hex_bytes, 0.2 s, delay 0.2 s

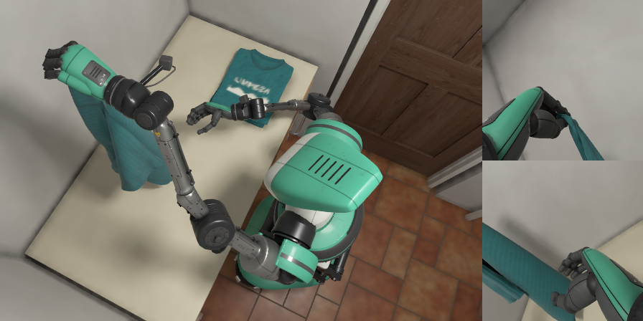R -140 1089 540, -72 20 -66, -67 1 74, 40, tips 15 20 124, 21 74 125, 4 74 125, -12 75 122, -28 77 109. L -345 579 428, -80 47 38, 42 88 -22, 0, tips 16 -47 123, 23 -55 127, 3 -46 125, -13 -47 122, -28 -49 109. Base. Camera 2187, 2 93 35, 100 -2 0

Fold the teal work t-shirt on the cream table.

80080080080080080095D800800800800800800800800800800800800800800800800800800800800800FFF800800800800800800800800800800800800800800800800800800
